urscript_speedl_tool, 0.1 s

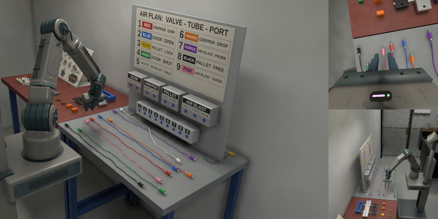R -364 731 1623, -31 87 40, 79 0 61, 26. Base. Camera 1686, 3 40 92, 100 -8 0

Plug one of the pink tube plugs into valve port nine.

speedl(in_tool([-0.009, -0.001, 0.124, 0.06, -0.02, -0.10]), a=5)
rq_move(195)
set_base([0.000, 0.000, 0.00])
